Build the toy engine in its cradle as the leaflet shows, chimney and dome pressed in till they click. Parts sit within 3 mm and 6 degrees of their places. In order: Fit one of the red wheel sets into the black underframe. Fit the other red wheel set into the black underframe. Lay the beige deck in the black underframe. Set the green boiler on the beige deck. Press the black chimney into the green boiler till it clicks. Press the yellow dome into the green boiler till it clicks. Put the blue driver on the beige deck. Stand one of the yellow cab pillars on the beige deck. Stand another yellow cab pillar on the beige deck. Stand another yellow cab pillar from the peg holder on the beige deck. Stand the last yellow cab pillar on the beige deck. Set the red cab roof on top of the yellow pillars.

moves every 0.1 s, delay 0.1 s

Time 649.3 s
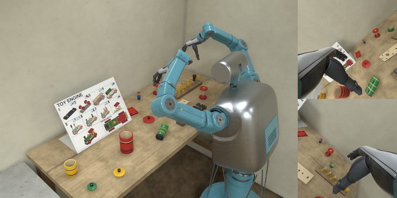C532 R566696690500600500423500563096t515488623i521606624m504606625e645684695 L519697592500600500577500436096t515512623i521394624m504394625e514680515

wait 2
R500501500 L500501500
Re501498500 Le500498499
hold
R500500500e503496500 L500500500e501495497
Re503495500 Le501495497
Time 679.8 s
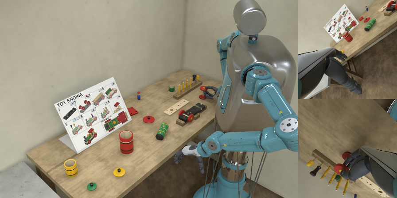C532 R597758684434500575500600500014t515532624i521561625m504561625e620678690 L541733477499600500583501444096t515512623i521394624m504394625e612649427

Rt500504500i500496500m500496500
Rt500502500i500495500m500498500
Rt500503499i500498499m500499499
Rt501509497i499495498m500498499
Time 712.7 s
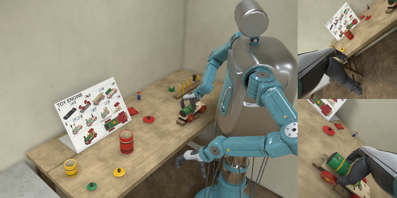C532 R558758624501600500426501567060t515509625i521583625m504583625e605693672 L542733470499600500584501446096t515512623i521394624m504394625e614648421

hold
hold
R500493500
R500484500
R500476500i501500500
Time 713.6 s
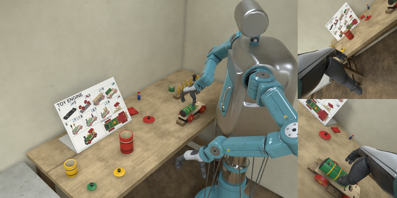C532 R557744629502600500426501567060t515509625i521584625m504584625e605685678 L542733470499600500584501446096t515512623i521394624m504394625e614648421

R505498549500508500500
R508501553500509500500
R509500553500508501500
R511499552500508501500
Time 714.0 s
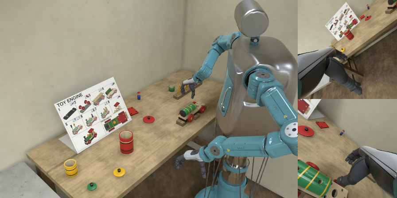C532 R560743651501600500435501576060t515509625i521584625m504584625e615669688 L542733470499600500584501446096t515512623i521394624m504394625e614648421

R513498552500508500500
R513497552500508500500
R513496552500507500500
R514496552500507501500
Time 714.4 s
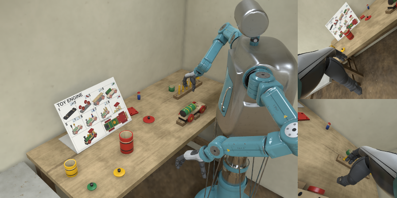C532 R565742673501600499444501583060t515509625i521584625m504584625e624651691 L542733470499600500584501446096t515512623i521394624m504394625e614648421

R515496551500507500500
R516496551501506500500
R515495551501506500500
R516496551500506500500
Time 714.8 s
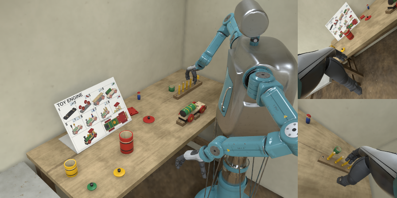C532 R571741692501600500450501587060t515509625i521584625m504584625e627641691 L542733470499600500584501446096t515512623i521394624m504394625e614648421

R516496551500506500500e509484497
R517498551500506501500
R516499549501505501500
R515503544501504500500
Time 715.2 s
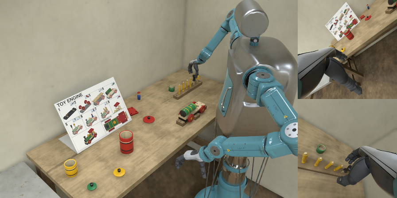C532 R578740716500600499459500591060t515509625i521584625m504584625e631633690 L542733470499600500584501446096t515512623i521394624m504394625e614649421

R513507537
R509510524500501500500
R504510511
R501508503
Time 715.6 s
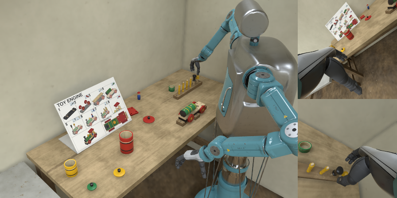C532 R582743727500600499461501592060t515509625i521584625m504584625e630635691 L542733470499600500584501446096t515512623i521394624m504394625e614649421

R500505501
R499503500
hold
hold
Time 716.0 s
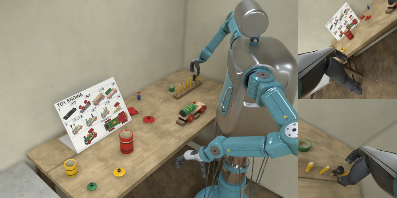C532 R582745727500600500461500592060t515509625i521584625m504584625e630637691 L542733470499600500584501446096t515512623i521394624m504394625e614649421

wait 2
R500507500t500505500i500495500m500495500
R500515500
R500519500t500505500i500495500m500495500
R500518500t500504500i500495500m500495500
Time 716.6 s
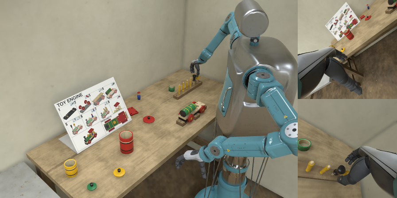C532 R582748727500600500461500592053t515513625i521580625m504580626e629639691 L542733470499600500584501446096t515512623i521394624m504394625e614649421

R501516500t500504500
R501514500t500501500i500499500m500499500
R500510500t500508499i499495499m500497499
R499506500t500501500i500499500m500499500
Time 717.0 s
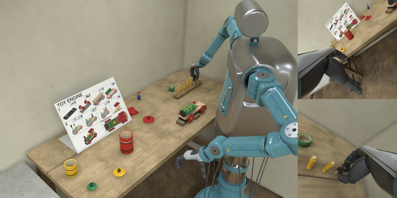C532 R582755727500600500461500592044t515517625i521576625m504576625e627646692 L542733470499600500584501446096t515512623i521394624m504394625e614649421

R500502500
Rt500498500i500502500m500501500
Ri500501500
hold
Rt501508500i500492500m500492500
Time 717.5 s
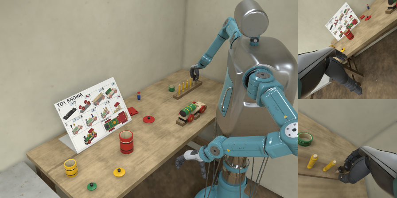C532 R582756727500600500461500592042t515518624i521575625m504575625e627646692 L542733470499600500584501446096t515512623i521394624m504394625e614649421

Rt502516500i500492501m500492502
Rt501514500i500492501m500492502
Ri500492500m500491500
Rt500503500m500489498
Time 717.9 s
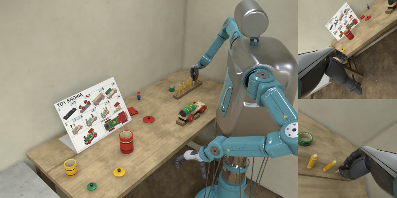C532 R582756727500600500461500592017t517533624i521565626m504565627e627646692 L542733470499600500584501446096t515512623i521394624m504394625e614649421

Ri500495499
Rt500502500i500494498
Rt500504500i500492498m500499500
Rt500506499i499492497
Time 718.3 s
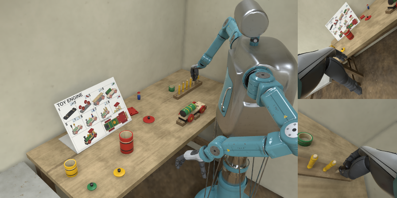C532 R582756727500600500461500592013t516532625i521562626m504557625e627646692 L542733470499600500584501446096t515512623i521394624m504394625e614649421

Rt500509498i499492497
Rt500511496
hold
hold
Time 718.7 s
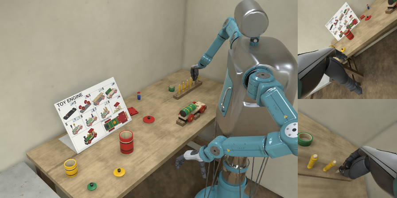C532 R582756727500600500461500592011t515533624i521561625m504557625e627646692 L542733470499600500584501446096t515512623i521394624m504394625e614649421

R500495500
R500489500
R500484500
R499482500
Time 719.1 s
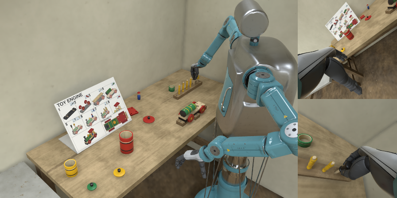C532 R582752727500600500461500592011t514533624i521561625m504557625e628643691 L542733470499600500584501446096t515512623i521394624m504394625e614649421

R495480501
R489479502
R476479502
R462479500500499500500
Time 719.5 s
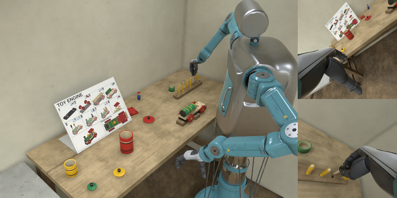C532 R577744728500600500461500592011t514533624i521561625m504557625e629638691 L542733470499600500584501446096t515512623i521394624m504394625e614649421

R454481494500498500500
R452484486500497500500
R455486476500497500500
R459488468500497500500
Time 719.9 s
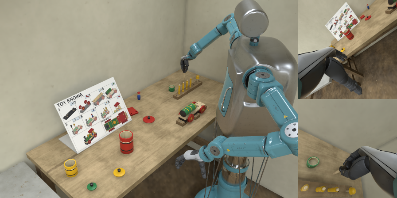C532 R557736722500600500458500591011t514533624i521561625m504557625e625643692 L542733470499600500584501446096t515512623i521394624m504394625e614649421

R465489461500497500500
R471491456500497500500
R478492452500497501500
R483493449500497500500
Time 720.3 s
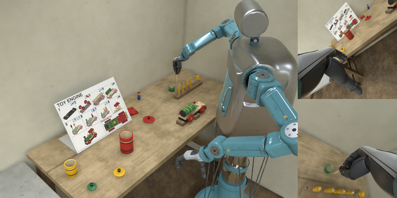C532 R545732704500600500454500589011t514533624i521561625m504557625e621650692 L542733470499600500584501446096t515512623i521394624m504394625e614649421

R488493448500497500500
R492495447
R495496446499498500500
R498496446499497500500
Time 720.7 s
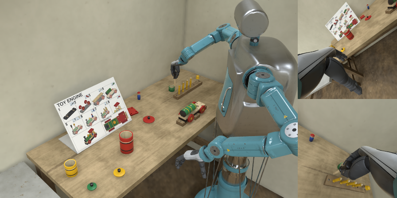C532 R541730681500600500451500587011t514533624i521561625m504557625e616658690 L542733470499600500584501446096t515512623i521394624m504394625e614649421

R501496446
R503497446500498500500e479525491
R504498446
R506498446500498500500
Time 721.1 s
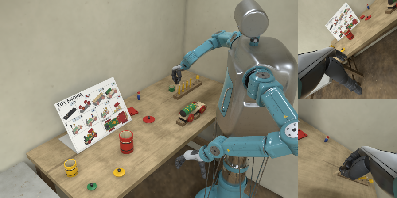C532 R543728658499600500448500586011t514533624i521561625m504557625e608669687 L542733470499600500584501446096t515512623i521394624m504394625e614649421

R508499446
R509499448500498499500
R508500456e474522480
R507501464499499500500e467498488
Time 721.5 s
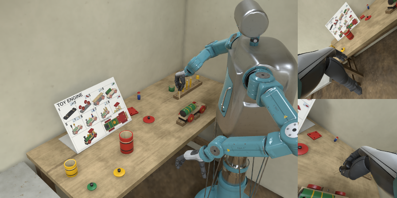C532 R546728637500600500446500584011t514533624i521561625m504557625e598682678 L542733470499600500584501446096t515512623i521394624m504394625e614649421

R507501468499499500500e456477493
R508501468e447468488
R509502465e443469478
R509504470500500499500e454478475
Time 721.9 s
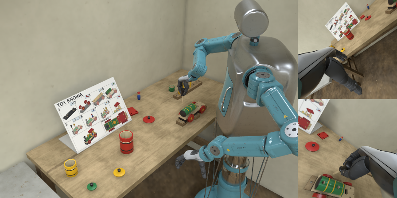C532 R550728623499600499445500584011t514533624i521561625m504557625e577671672 L542733470499600500584501446096t515512623i521394624m504394625e614649421

R507506480e473491481
R504507490e488499489
R502506496
R500504499
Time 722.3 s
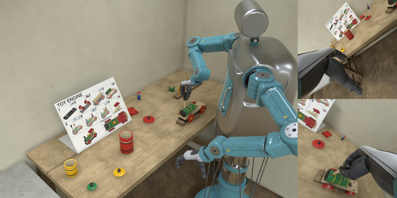C532 R552731617500600500445500584011t514533624i521561625m504557625e570670666 L542733470499600500584501446096t515512623i521394624m504394625e614649421

hold
hold
hold
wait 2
R501503497502500501500e491496492
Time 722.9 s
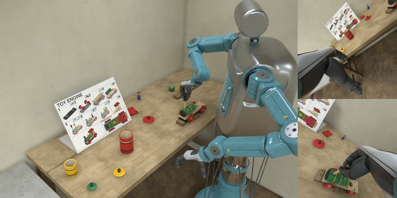C532 R552731617500600499445501584011t514533624i521561625m504557625e570670666 L542733470499600500584501446096t515512623i521394624m504394625e614649421

R501506496504500502500e485495485
R500507497504500502500e488498488
R500508499e495502494
R500507500
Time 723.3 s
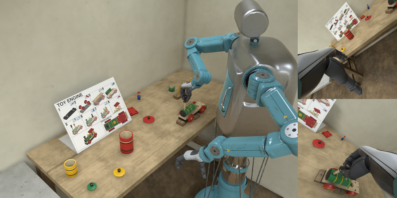C532 R552734616498600504445495584011t514533624i521561625m504557625e565669662 L542733469499600500584501446096t515512623i521394624m504394625e614649421

R500505500
hold
hold
hold
hold
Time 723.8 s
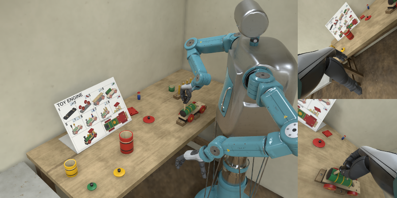C532 R552735616498600504445496584011t514533624i521561625m504557625e565670662 L542733470499600500584501446096t515512623i521394624m504394625e614649421

hold
R500506500t501505499i500497499m500498499
R500512500t502511497i500494498m500496498
R500516500t502516495i499490497m500495498
R500517500
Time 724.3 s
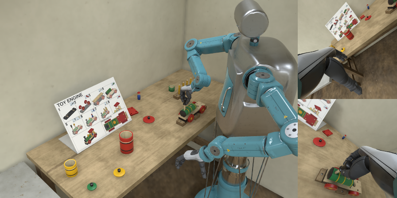C532 R552739616498600504445496584010t514534624i522562625m504556625e566671661 L542733470499600500584501446096t515512623i521394624m504394625e614649421

R500517500i499489497
R500516500t502512496i499490497m501498499
R500514500t502509497i500492497
R501513500m501499500e500504496
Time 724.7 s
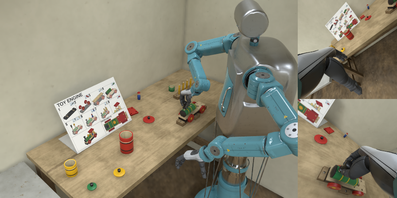C532 R552747616498600504445496584010t515534624i521562626m504556625e567675660 L542733470499600500584501446096t515512623i521394624m504394625e614649421

R500510500t501509498
R499507500t501510497i499492498
R500508500t502512497i499492498m500498499
R500509500t502514496i499491498
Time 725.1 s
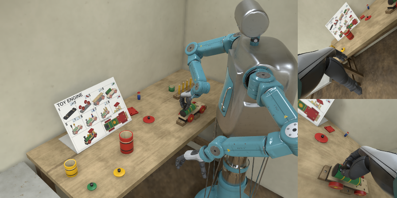C532 R552749616497600504446495584010t514534624i522561625m505556625e567676659 L542733470499600500584501446096t515512623i521394624m504394625e614648421

R500510500t502515495i499491497m500497499
R500510499m500496499
hold
Rt503517495i499491497
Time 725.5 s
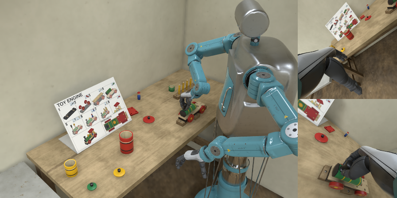C532 R552750616497600505446495584009t514533624i521560625m504555623e567676659 L543733470499600500584501446096t515512623i521394624m504394625e614648421

Rt503518494i499490497
Rt503519494
hold
R500505499
R500502499
R500500500t503517494
R500498500
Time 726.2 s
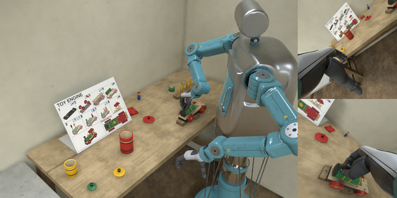C532 R552749616498600504445495584009t514534624i521561625m504555624e567676659 L542733470499600500584501446096t515512623i521394624m504394625e614649421

R500497500t502515495i499491497
R500497500t502510497i500494498m500498499
R500497500
Rt502511497i500493498m500497499
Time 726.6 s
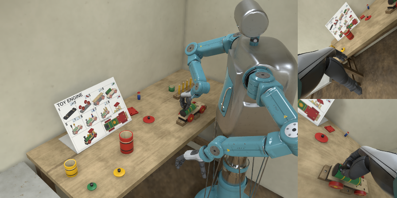C532 R552749616498600504445495584010t514534624i521561625m504555624e567676659 L542733470499600500584501446096t515512623i521394624m504394625e614649421

Rt502512496i499492497
hold
Rt502511497
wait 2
R500501499t501506498i500496499m500499499
R500502499t500500499i500501500m500501500
R500502500t500499500
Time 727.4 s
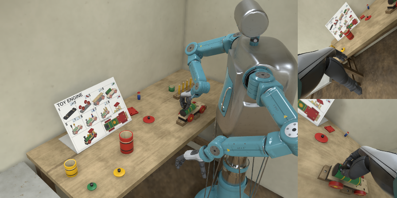C532 R552749616498600504445496584010t514533624i522562625m504555624e567676659 L542733470499600500584501446096t515512623i521394624m504394625e614648421

Rt500499500i500501500m500502500
Rt500498500i500502500m500502500
Rt500498500i500503500m500503500
Rt501492500i500508500m500511501
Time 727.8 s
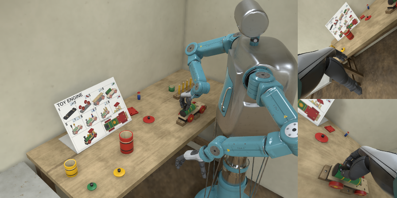C532 R552749616498600504445496584016t514531624i522565625m504558624e567676659 L542733470499600500584501446096t515512623i521394624m504394625e614648421

Rt501489500i500510500m500515501
Ri500507500
Ri500502500
hold
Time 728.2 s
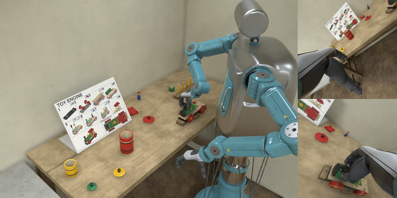C532 R552749616498600504445496584038t515520624i522573625m503573625e567676659 L542733470499600500584501446096t515512623i521394624m504394625e614648421

Rm501501500
R500499500
R500493500
R500486500e497492502
R500480500e496489503
